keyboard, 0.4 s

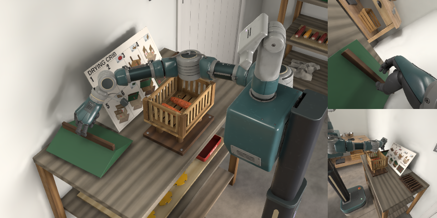R -322 1133 1115, -26 95 15, -51 0 -86, 32, tips 15 23 124, 24 70 125, 7 71 125, -10 40 66, -22 39 60. Base. Camera 2063, -1 68 73, 100 2 0

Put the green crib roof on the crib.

> f24 w1 x7 thumb 0 4 -1 index 0 -3 -1 middle 0 -3 0 little 0 0 -1
